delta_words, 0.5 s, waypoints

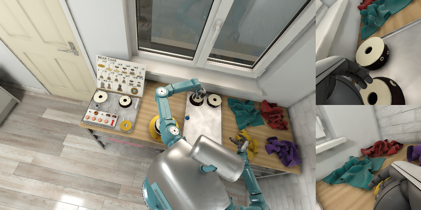R 679 1159 395, -25 53 81, 96 1 29, 52, tips 15 1 124, 15 92 125, 6 44 74. L 424 1160 743, -11 99 -3, -94 -11 -33, 60, tips 15 -9 125, 24 -84 125, 6 -84 125. Base. Camera 1263, 6 87 49, 100 -7 0

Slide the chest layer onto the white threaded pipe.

R right 0 open 1t500500500i500500500m500500500 L right 54 down 34 away 46 ccw 1 open 1t500501500i500500500m500500500 B500500500
